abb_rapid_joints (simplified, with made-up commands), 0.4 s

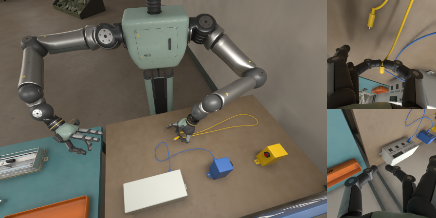R joints 29 90 -41 110 -40 18 20, 520 -371 1023, 44 54 -71, -21 84 50, 17, tips 0 -19 145, 23 102 129, 0 17 146, -23 101 130. L joints 59 42 -75 113 -73 -15 -1, 436 73 895, 1 -37 -93, 89 43 -16, 1, tips 0 13 129, 23 -78 145, 0 -7 130, -23 -78 145. Torso joints 797. Base. Camera 833 -24 1643, -63 3 -78, 9 99 -4
T_ROB_R: MoveAbsJ [28.9,90.2,-40.6,110.1,-39.8,18.2,19.8], v10, fine, tool0;
T_ROB_R: g_MoveTo 17.4;
T_ROB_R: Set_thumb [0.0,-18.5,144.8];
T_ROB_R: Set_index [23.0,102.2,129.3];
T_ROB_R: Set_middle [0.0,16.6,146.5];
T_ROB_R: Set_ring [-23.0,101.4,130.3];
T_ROB_L: MoveAbsJ [59.1,41.8,-74.7,113.2,-72.5,-14.7,-0.7], v10, fine, tool0;
T_ROB_L: g_MoveTo 1.4;
T_ROB_L: Set_thumb [0.0,12.6,128.9];
T_ROB_L: Set_index [23.0,-78.2,144.9];
T_ROB_L: Set_middle [0.0,-6.5,129.9];
T_ROB_L: Set_ring [-23.0,-78.3,144.6];
Set_torso [797.4];
Set_base [0.0,0.0,0.0];

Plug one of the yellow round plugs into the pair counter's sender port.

T_ROB_R: MoveAbsJ [28.8,90.3,-40.6,110.2,-39.6,18.2,19.9], v10, fine, tool0;
T_ROB_R: g_MoveTo 17.7;
T_ROB_R: Set_thumb [0.0,-18.7,145.1];
T_ROB_R: Set_index [23.0,102.1,129.2];
T_ROB_R: Set_middle [0.0,16.5,146.4];
T_ROB_R: Set_ring [-23.0,102.4,129.7];
T_ROB_L: MoveAbsJ [61.5,34.3,-75.8,108.5,-68.9,-16.7,17.7], v200, fine, tool0;
T_ROB_L: g_MoveTo 0.0;
T_ROB_L: Set_thumb [0.0,4.0,124.4];
T_ROB_L: Set_index [23.0,-78.0,145.1];
T_ROB_L: Set_middle [0.0,6.3,122.3];
T_ROB_L: Set_ring [-23.0,-78.1,144.6];
Set_base [0.1,0.0,0.0];
